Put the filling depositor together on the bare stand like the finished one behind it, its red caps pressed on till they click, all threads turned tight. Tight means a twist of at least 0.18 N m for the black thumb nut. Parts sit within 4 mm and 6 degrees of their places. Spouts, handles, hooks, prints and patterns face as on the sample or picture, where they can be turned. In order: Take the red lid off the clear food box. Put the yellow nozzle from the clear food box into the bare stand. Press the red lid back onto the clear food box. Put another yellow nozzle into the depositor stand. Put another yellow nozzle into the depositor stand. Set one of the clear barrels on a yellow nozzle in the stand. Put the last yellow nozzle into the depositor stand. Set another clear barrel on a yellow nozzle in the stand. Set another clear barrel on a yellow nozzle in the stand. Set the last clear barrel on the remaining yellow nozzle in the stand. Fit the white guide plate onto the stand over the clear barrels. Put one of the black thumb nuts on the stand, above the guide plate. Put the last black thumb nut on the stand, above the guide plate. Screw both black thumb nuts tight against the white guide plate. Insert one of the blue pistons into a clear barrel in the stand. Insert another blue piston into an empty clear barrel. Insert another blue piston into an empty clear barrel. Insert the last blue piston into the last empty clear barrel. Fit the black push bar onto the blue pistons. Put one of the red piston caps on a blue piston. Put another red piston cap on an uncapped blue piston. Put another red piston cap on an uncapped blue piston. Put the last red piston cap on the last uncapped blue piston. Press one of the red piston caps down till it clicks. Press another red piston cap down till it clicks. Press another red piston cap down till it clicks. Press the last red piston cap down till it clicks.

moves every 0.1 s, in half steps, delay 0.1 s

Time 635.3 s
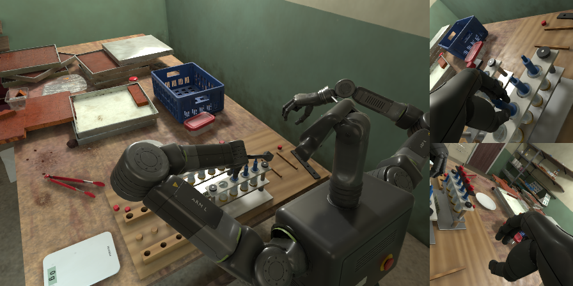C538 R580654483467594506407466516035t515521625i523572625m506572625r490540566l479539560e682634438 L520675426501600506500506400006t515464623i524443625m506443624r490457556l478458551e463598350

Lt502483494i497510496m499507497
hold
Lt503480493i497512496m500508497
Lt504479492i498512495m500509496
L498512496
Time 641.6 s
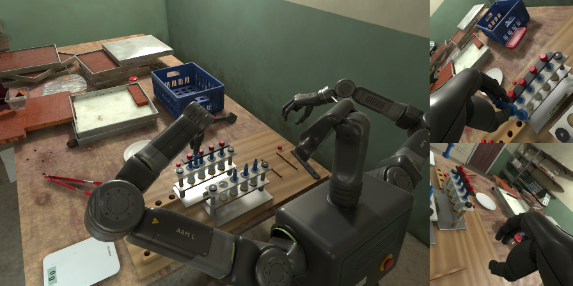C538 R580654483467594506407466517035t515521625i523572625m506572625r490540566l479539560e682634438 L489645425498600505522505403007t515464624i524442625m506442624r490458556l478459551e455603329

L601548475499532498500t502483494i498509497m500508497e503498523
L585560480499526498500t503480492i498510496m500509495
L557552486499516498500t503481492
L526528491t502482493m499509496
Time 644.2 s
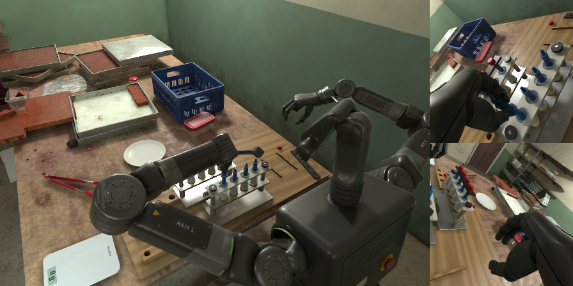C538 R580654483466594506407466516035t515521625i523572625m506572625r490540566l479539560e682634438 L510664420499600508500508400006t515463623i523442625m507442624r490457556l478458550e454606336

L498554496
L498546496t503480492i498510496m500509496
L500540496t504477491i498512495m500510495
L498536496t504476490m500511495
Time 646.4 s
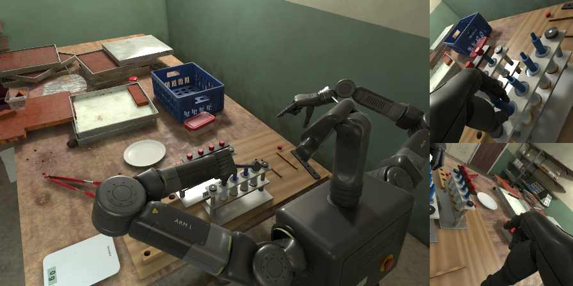C538 R582657483470595504406469512060t516497625i515599625m506544575r490540566l479539560e682635438 L510676420499600508500508400006t514463623i523442625m506442624r490457556l478458550e453612339

R553586505498470481500t500510494i500489497 Lt499500500i500501500m500501500
R553594505500470480500t500509487i500488488 Lt500501500i500499500m500499500
R551596502502472479500t500510485i501486483 Lt500501500i500498500m500498500
R549600502502472479500t501511488i501489486 Lt500501500i500498500m500498500
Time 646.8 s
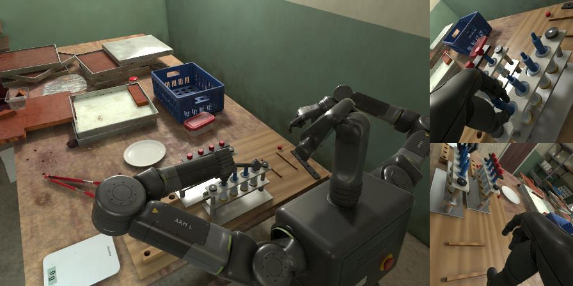C538 R592674484480598499402480494038t516510615i515583618m506544575r490540566l479539560e682637438 L510676420499600507500507400009t514465623i524441625m506440624r490457556l478458550e453612339

R546598501503474481500t500506494i501490494e493502510 Lt500502500i500498500m500497500
R545600502503474483500t500503498i500497499e489498514 Lt500504500i499496500m500496500
R543598503504476485500t500503500i500499500e485500515 Lm500496500
R536600502504478485500t501507499i501495498m500500499r500500499l500500499e483510516 Lt500503500i500498500m500498500r500501502l500501501
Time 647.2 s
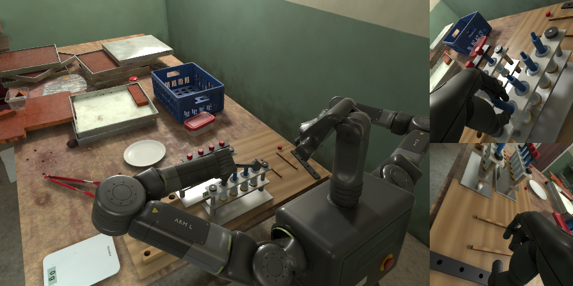C538 R603697485494600498404494474025t516519607i516574608m506544575r490540566l479539560e680638440 L510676420499600507500507400017t514468623i523437625m506436624r490457556l478458550e453612339

R529598500503484488500t500501500i500498500m500500499l501500500e485512515 Lt501503500i501499500r500503503l500501503
R519578498503488492500t500502499i500496499 L499498498t501503501i501499501m500499501r500502506l501502506
R508540499t501509498i502491497m500500498r500501498l500500498 Li500498500r500501504
Rt501500500i500501500m500500501r500500501l500499500 L497480497i500499500l500500502
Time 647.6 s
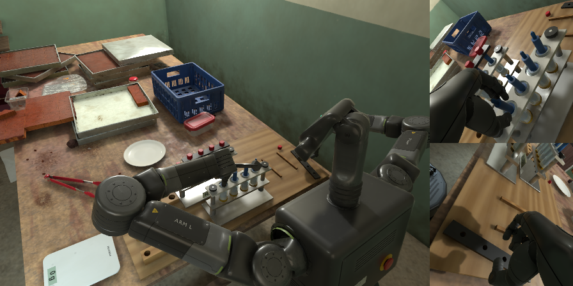C538 R607712486500600499406500466019t516523606i517569607m506544574r490540566l479539559e677640442 L510676420499600507500507400021t515471624i524435626m506435625r490460560l478460555e452612339

R499496498t500498501m500500501r500500501l500500501 L494448496502500499500r500499504l500500502e506478480
L476424491504504500500r500500504l501501503e502476449
L445418480508508499500r500499503
L414428473513512499500r500500502l500500502
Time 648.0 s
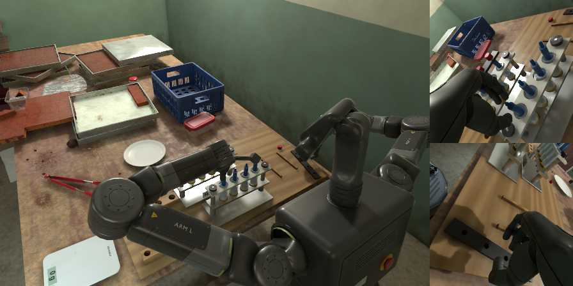C538 R608712486500600500406500466020t517523606i517571607m506544574r490540566l479539560e677640443 L507666419499600509498509400023t515472624i524435625m506434625r490460565l479461558e453608334

L392444469514514498500
L387458467515516500500
L383468467517518499500
L384474464517518499500
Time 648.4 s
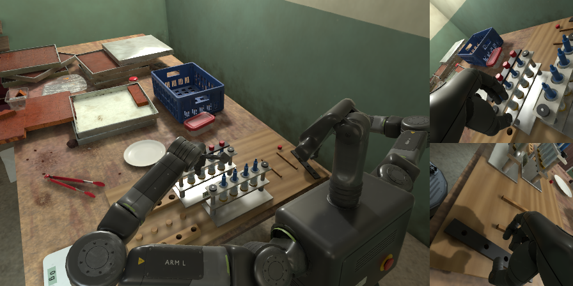C538 R607712486500600500406500466020t517523607i517571607m506544574r490540566l479539560e677640443 L486655413502598519489519402023t515472624i524435625m506434625r490460566l478461560e449618312

L382482465516518497500
L382492465516518497500
L383504467516518497500
L409508472513514499500
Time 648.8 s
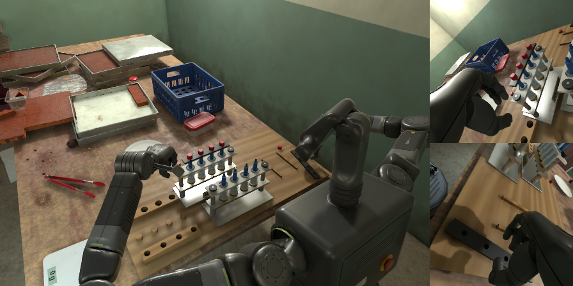C538 R607712485500600500406500466020t517523607i517571607m506544574r490540566l479539560e677640443 L463652407508595530478531407023t515472624i524435625m506434625r490460566l478461560e450632297

L454506485
L489500496
L502498499
hold
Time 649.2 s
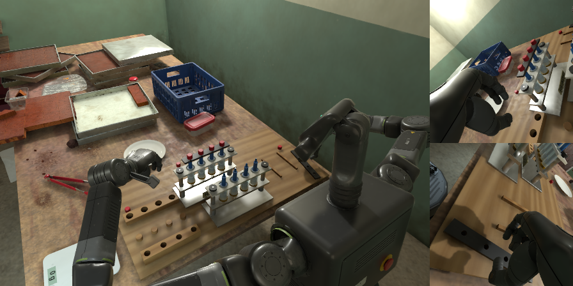C538 R607712486500600500406500466020t517523607i517571607m506544574r490540566l479539560e677640443 L453654405510594533474534410023t515472624i524435625m506434625r490460566l478461560e451635294

hold
hold
R502512499
R502526499500502500500
R501534497
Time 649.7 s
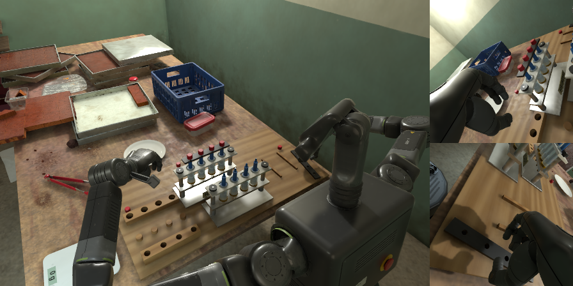C538 R607714486500600500406500466020t517523607i517571607m506544574r490540566l479539560e677640443 L454654405509594533474534410023t515472624i524435625m506434625r490460566l478461560e451635294

R499530498
R501522497
R502512499
R502504499
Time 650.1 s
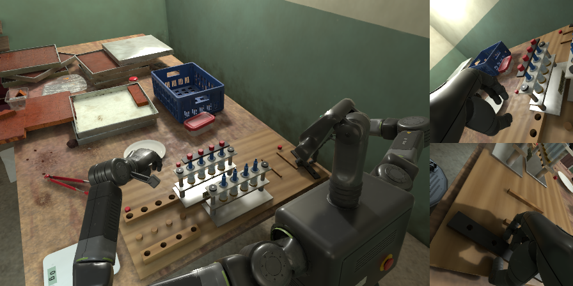C538 R607720485500600500406500467020t517523607i517571607m506544574r490540566l479539560e676641444 L454654405509594533474534410023t515472624i524435625m506434625r490460566l478461560e451635294

hold
Ri500500501
Rt500505500i500495501
Ri501490501
Ri501495501
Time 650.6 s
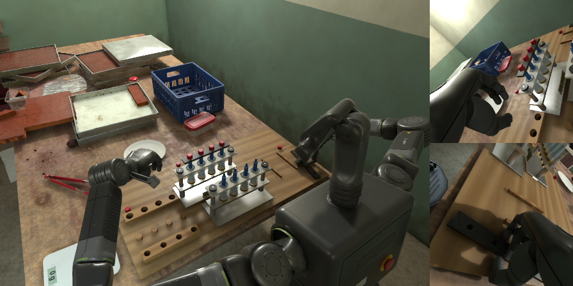C538 R607720485500600500406500467015t517526607i517567608m506544574r490540566l479539560e676641444 L454654405509594533474534410023t515472624i524435625m506434625r490460566l478461560e451635294

R502502499t500499500i500501500
Rt500501499i500499499m500500499r500500499l500500499
Rt500503498i500496498m500500497r500500497l500500497
Rt501505498i501495498
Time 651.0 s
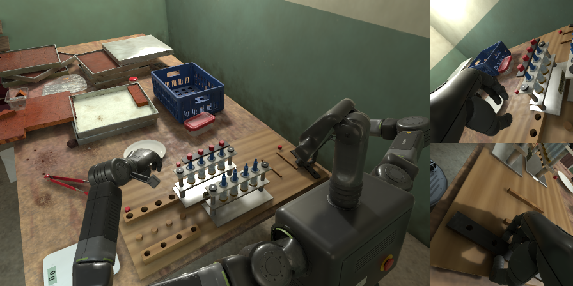C538 R607720486500600500406500467015t517525606i518566607m506544573r490540566l479539559e675641444 L454654405509594533474534410023t515472624i524435625m506434625r490460566l478461560e451635294

Rm500500497r500500497l501500497
Rt501505499i501494499m500500497r500500497
Rm500500497r500500497l501501498
Rm500500497r500500497l500500498
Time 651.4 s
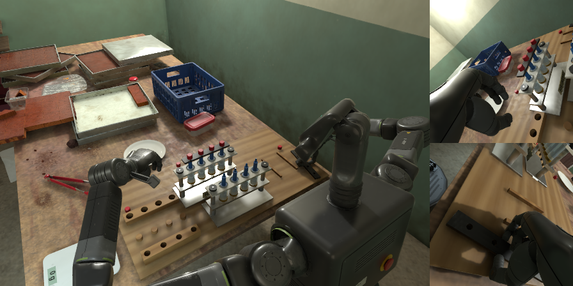C538 R607720486500600500406500467013t517527606i518566607m506544569r490540562l479539556e675641444 L454654405509594533474534410023t515472624i524435625m506434625r490460566l478461560e451635294

Rm500500497r500500497l500500498
hold
R501496497t500505498m500500497r500501498l500501498
R498472496
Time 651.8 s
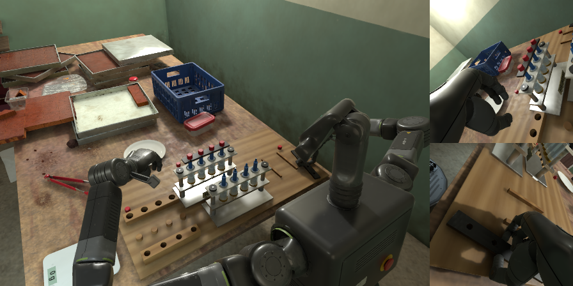C538 R607720486500600500406500467013t518527606i518566607m506544566r490540559l479540553e675641444 L454654405509594533474534410023t515472624i524435625m506434625r490460566l478461560e451635294

R492440492502504499500
R474414481502512499500i501493497m500501498r499501499l500501499
R457404467500520500500
R442408458500528500500
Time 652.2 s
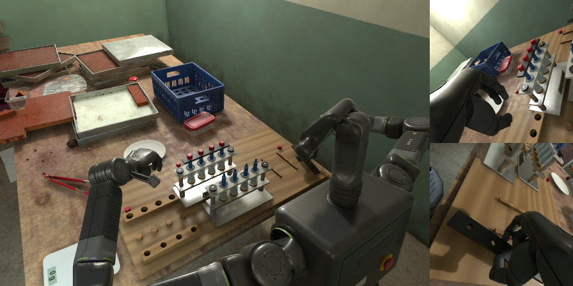C538 R604708483500600500404501472014t518527606i518566608m506544563r490541557l478541552e678640442 L454654405509594533474534410023t515472624i524435625m506434625r490460566l478461560e451635294

R434414455500532500500r500501499
R428422451498534501500e502482499
R425426448498534501500e494478507
R423430444498536501500e486472513
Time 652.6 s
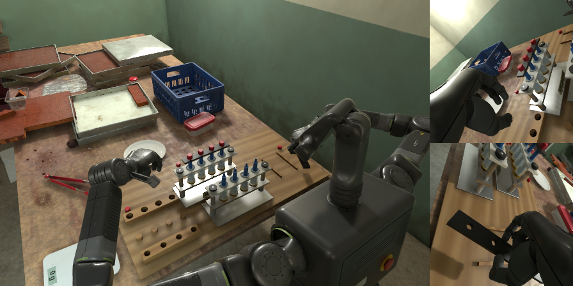C538 R591691474500600500400500493014t518527606i517566608m506545563r490542556l478541551e680638439 L454654405509594533474534410023t515472624i524435625m506434625r490460566l478461560e451635294

R423434444500538500500e475468518
R419434444501540502500e463454525
R419440444499540503500e450446531 Le502498499
R418442442499540503500e440438533
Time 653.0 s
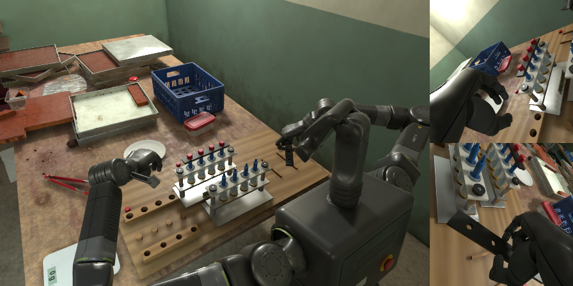C538 R575679464501600501402500519014t518527606i517566608m506545563r490542556l478541551e676631443 L454654405509594533474534410023t515472624i524435625m506434625r490460566l478461560e451635294

R418446442498540501500e423426534
R417450440498540501500e406418530
R415450441498540501500
R417456440499542503500
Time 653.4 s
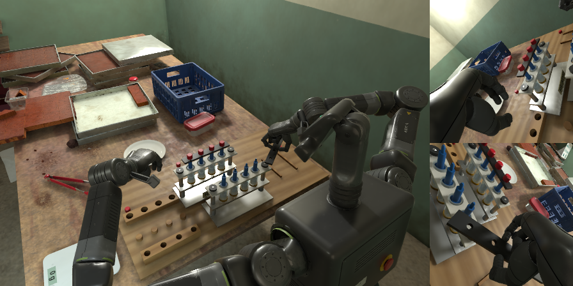C538 R558668452500600500410500544014t518527606i517566608m506545563r490542556l478541551e661616450 L453654405509594533474534410023t515472624i524435625m506434625r490460566l478461560e451635294

R417460440499542503500
R417466440500540500500e367418491
R418472442500540500500e363422477
R418482442500540500500e361434467
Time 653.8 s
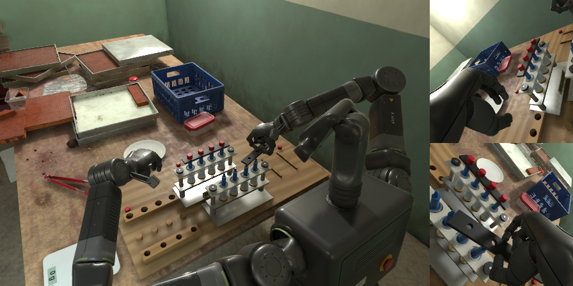C538 R539661440500600500428500570014t518527606i517566608m506545563r490542556l478541551e630596450 L453654405509594533474534410023t515472624i524435625m506434625r490460566l478461560e451635294

R420498443499540503500e363452462
R436528454499532503500
R458550468501522502500
R480544485500512500500
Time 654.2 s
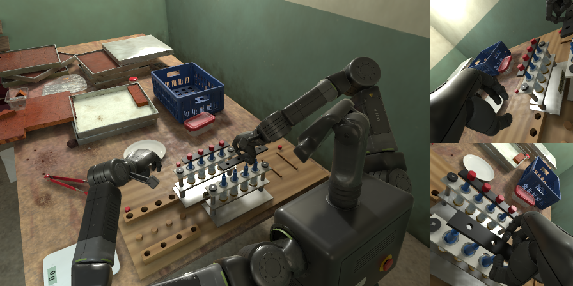C538 R526663431500600500444500583014t518527606i517566608m506545563r490542556l478541551e610590444 L453654405510594533474534410023t515472624i524435625m506434625r490460566l478461560e451635294

hold
hold
hold
hold
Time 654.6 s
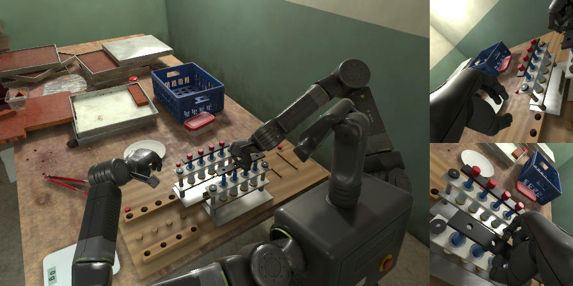C538 R524668430500600500447500585014t518527606i517566608m506545563r490542556l478541551e603591444 L454654405509594533474534410023t515472624i524435625m506434625r490460566l478461560e451635294

hold
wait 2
R504498500
hold
hold
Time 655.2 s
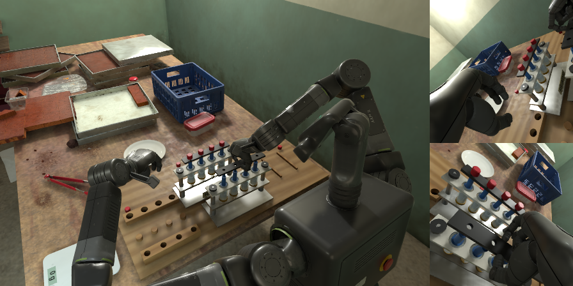C538 R524668430500600500447500585014t518527606i517566608m506545563r490542556l478541551e603591444 L453654405510594533474534410023t515472624i524435625m506434625r490460566l478461560e451635294

hold
R502502499497498499500
R502504499497498497500
R503506501497498497500
R504506500
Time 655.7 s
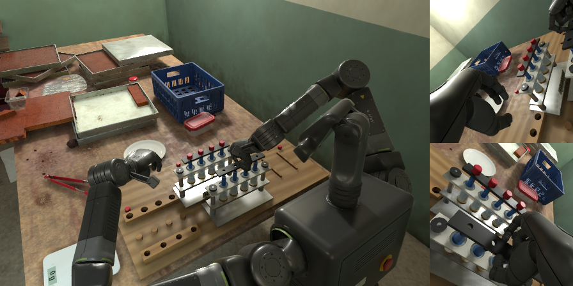C538 R524668430501600499446502584014t518527606i517566608m506545563r490542556l478541551e603592444 L453654405509594533474534410023t515472624i524435625m506434625r490460566l478461560e451635294

R504506498t499505498r500501499
hold
R502502499
R503502501
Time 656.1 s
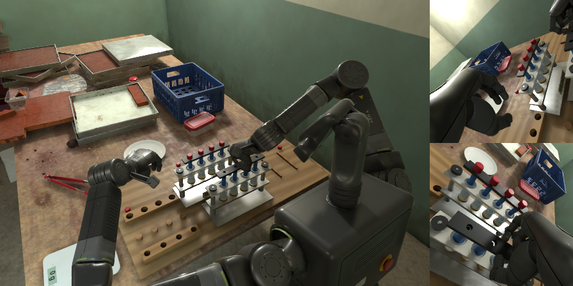C538 R524670430502600498446502584014t517527607i517566608m506545563r490543556l478541551e603593445 L453654405509594533474534410023t515472624i524435625m506434625r490460566l478461560e451635294

hold
hold
hold
R502502499
R502506499
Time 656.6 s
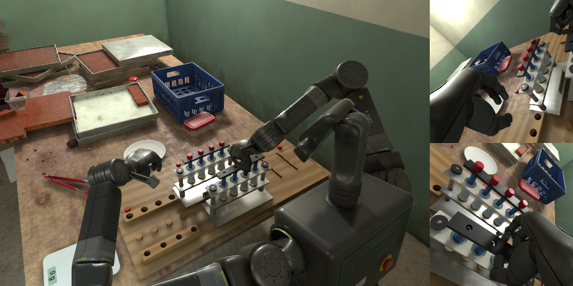C538 R524670430502600498446502584014t517527607i517566608m506545563r490543556l478541551e603593445 L453654405509594533474534410023t515472624i524435625m506434625r490460566l478461560e451635294

R504510498
R504510498
R502512499
R502510499
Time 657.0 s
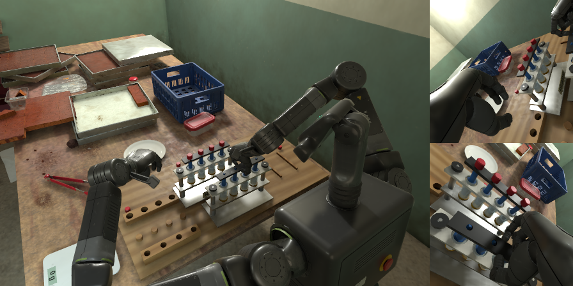C538 R524673430502600498446502584014t517527607i517566608m506545563r490543556l478541551e602594446 L453654405510594533474534410023t515472624i524435625m506434625r490460566l478461560e451635294

R502506499
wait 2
Rt500502499i501496499
R504498498t499500500i500499500
Rt500499500i500501500
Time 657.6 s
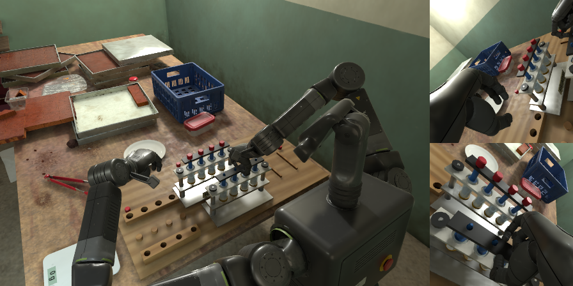C538 R524674430501600498446502584014t517527607i518566608m506545563r490543556l478541551e601594446 L453654405509594533474534410023t515472624i524435625m506434625r490460566l478461560e451635294

Rt500498500i500502500
Rt500497500i500502500
Rt500497500i500503500
Rt499496500i499505500m500499504r500499504l500499502
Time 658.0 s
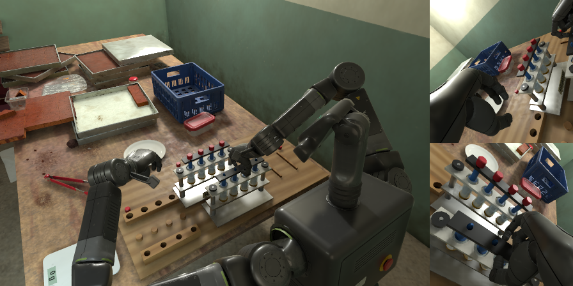C538 R524674430502600498446502584017t517525607i518568608m506545563r490543556l478541551e601594446 L453654405510594533474534410023t515472624i524435625m506434625r490460566l478461560e451635294

Rt500497500m500499506l501498505
Rm500500506r500498507l500499504
Rt500499501i500502502m500500504l500500501
Rt501495508i500508510m499499513r500500502l500501500
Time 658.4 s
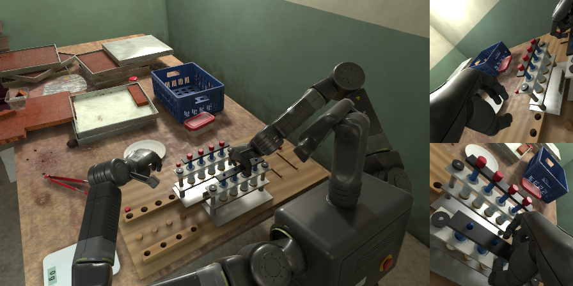C538 R524674430502600498446502584023t517521607i517573608m506544569r490541562l478540556e601594446 L453654405509594533474534410023t515472624i524435625m506434625r490460566l478461560e451635294

Rt502484515i501520516m499508534r500500502l500500501
Rt500474515i504527513m499536551r500500502
Rt500475508i507521505m501558541l500500502
R504508500t499483501i504508500m501555525r500500502
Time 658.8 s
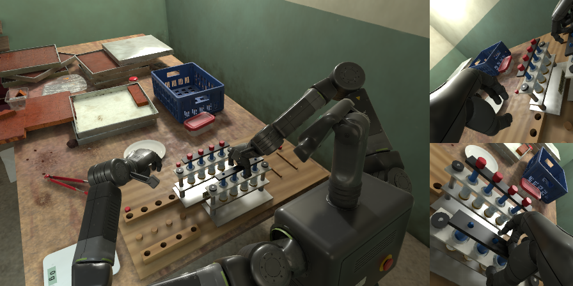C538 R524672430501600499446502584052t518505622i518595625m505548601r490541564l478540556e602594446 L453654405509594533474534410023t515472624i524435625m506434625r490460566l478461560e451635294

Rt498493499i503503499m501552513l500500502
Rt498497499m501547508
Rm501550505l501499502
Rt499505501i501498501m501503500
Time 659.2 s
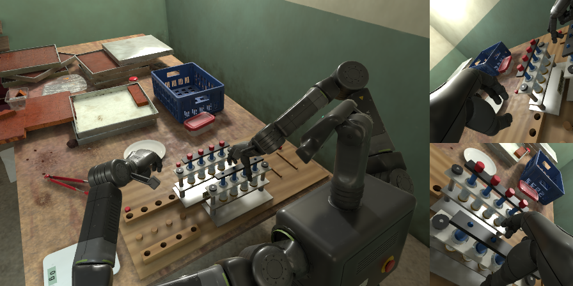C538 R524673429501600499446501584096t516488623i523605624m506601625r490541566l478540558e601594445 L454654404509594533474534410023t515472624i524435625m506434625r490460566l478461560e451635294

R503474497t500511501i500489501m500484501e508486492
R505444496t500515501i500484501m500480502e518474486
R504424498t500513500m500487501
R503424501t500512500i500490500m500488501
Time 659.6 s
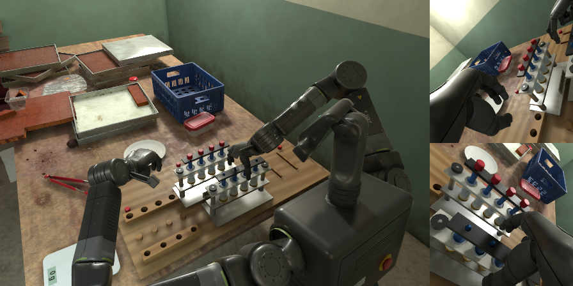C538 R524670430502600498446502584083t515499624i523594626m506598625r490540566l479539560e603592445 L453654405509594533474534410023t515472624i524435625m506434625r490460566l478461560e451635294

R520444526500494500500t500513500i500488500m500488500
R544470559500488500500t500514500i500488500m500488500
R565500587501484502500t500512500i500488500m500488500e601532536
R570522594501482502500t500509500i500495500m500488500
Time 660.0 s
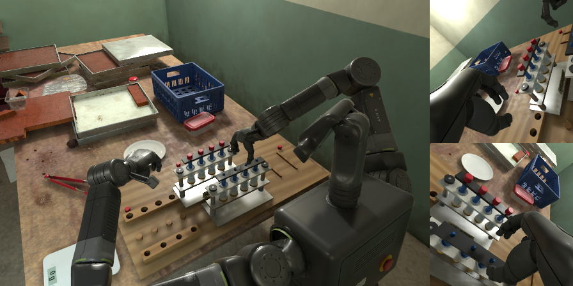C538 R528658435502600499443502582052t515515624i523580625m506583625r490540566l479539560e613591446 L453654405510594533474534410023t515472624i524435625m506434625r490460566l478461560e451635294

R570534594503482501500t500502500i500495500m500495500
R567538593503482501500t500502500i500496500m500495500
R565540592503482501500i500497500m500498500e595562517
R567542593501482502500t500499500i500499500m500499500e591562508
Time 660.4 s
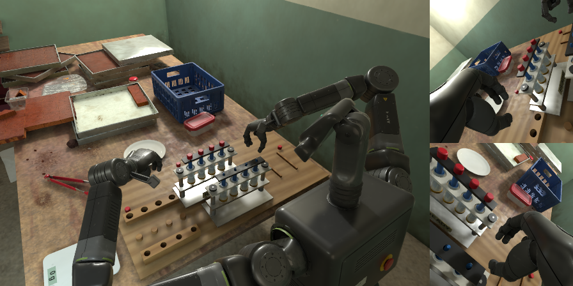C538 R541664454501600499433501574036t515522624i523572625m506573625r490540566l479539560e634602453 L454654405509594533474534410023t515472624i524435625m506434625r490460566l478461560e451635294

R567544593501482502500t500501500i500499500m500499500e584562502
R566546591503482501500e578560498
R566548589503482501500e566558495
R566550589503482501500e556554493
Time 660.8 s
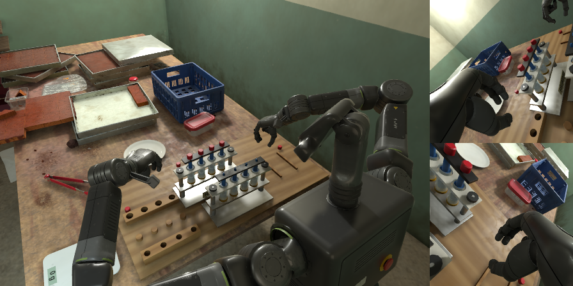C538 R554673472500600500424500565033t515523624i523570625m506571625r490540566l479539560e651614453 L453654405509594533474534410023t515472624i524435625m506434625r490460566l478461560e451635294

R564552590501482502500i500501500e549550492
R564554590502482504500e536544493
R563556588501482502500
R561558584503484501500
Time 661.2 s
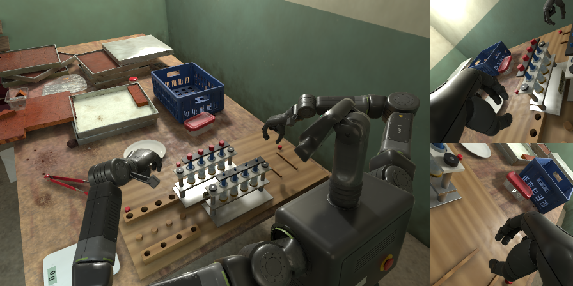C538 R566684490498600500417499555032t515523624i523570625m506571625r490540566l479539560e661624452 L454654405510594533474534410023t515472624i524435625m506434625r490460566l478461560e451635294

R561562583503484501500
R558566582503484501500
R550576570503486501500
R539584553503488501500
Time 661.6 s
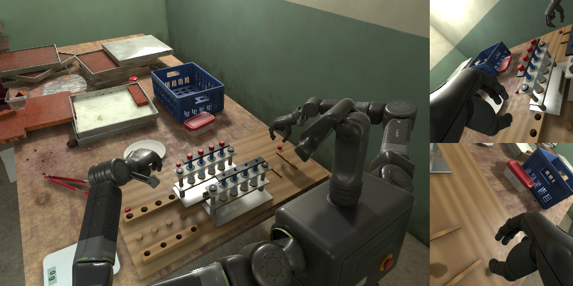C538 R578697507497600500411498546033t515523624i523571625m506571625r490540566l479539560e663633453 L454654405509594533474534410023t515472624i524435625m506434625r490460566l478461560e451635294

R524564531503492501500e485530511
R510528513
R503502501
hold
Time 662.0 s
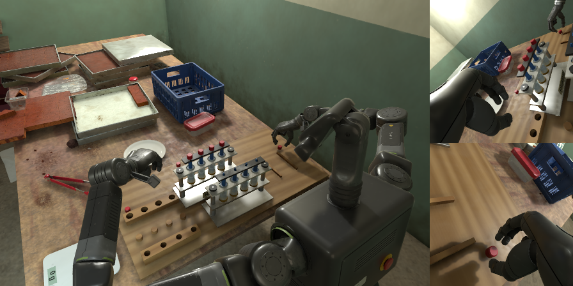C538 R584710515497600501409497541033t515523624i523571625m506571625r490540566l479539560e661639455 L454654405509594533474534410023t515472624i524435625m506434625r490460566l478461560e451635294

hold
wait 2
R499498498
hold
hold
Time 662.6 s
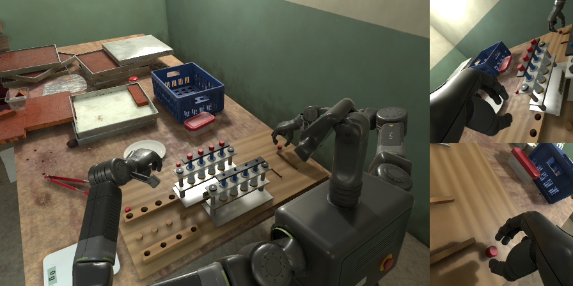C538 R584710515497600502409496541033t515523624i523571625m506571625r490540566l479539560e661639455 L454654405509594533474534410023t515472624i524435625m506434625r490460566l478461560e451635294

hold
R499514498
R499530498t500503500i500497500m500497500
R501530497t500505500i500495500m500495500
R499516498i500495500m500495500
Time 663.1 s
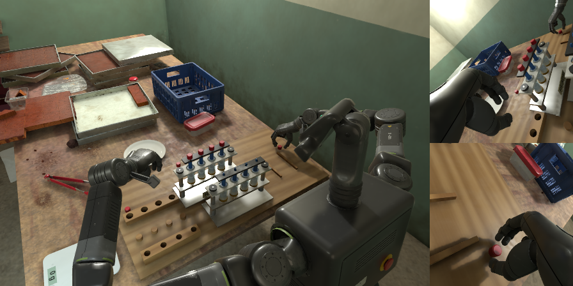C538 R583714515497600501409497541029t515525624i523569625m506569625r490540566l479539560e660640455 L454654405509594533474534410023t515472624i524435625m506434625r490460566l478461560e451635294

Rt499505500i500495500m500495500
R501500497t499504500i500495500m500495500
Rt500502500i500498500m500499500
Rt501510497i500495498m500495498r500500499l500500499
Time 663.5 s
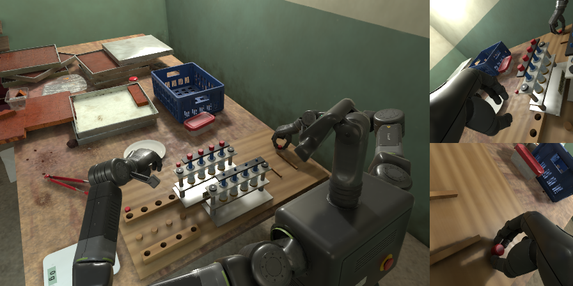C538 R583715515497600502409496541018t515530625i523563626m506563626r490540566l479539560e659641455 L454654405509594533474534410023t515472624i524435625m506434625r490460566l478461560e451635294

Rt502520493i499490497m499490496r500500497l500500497
R497484493t502524491i498488496m499488495
R489454481t502523491i498488496m499488495r500500497l501500497
R479428463t502522492r500500497e517460488
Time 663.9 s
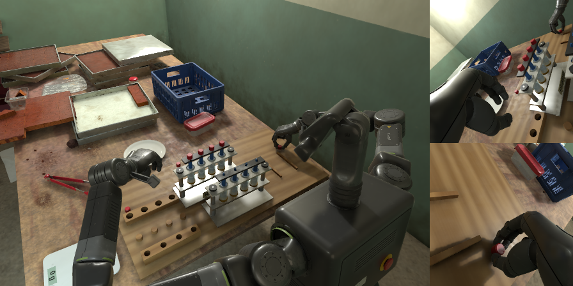C538 R583713514497600501409497541012t515533623i524561625m506561625r490540564l479539557e660641455 L454654405509594533474534410023t515472624i524435625m506434625r490460566l478461560e451635294

R468422442t502520493i498489496m500490496r500500497l501501498
R461424427t501518494i498490497m501491497r500500497l500501498
R456430421t501515495i498491497m501492497r500500497l500500498
R456432421498502501500t501513496i499493498m500494497l500500498
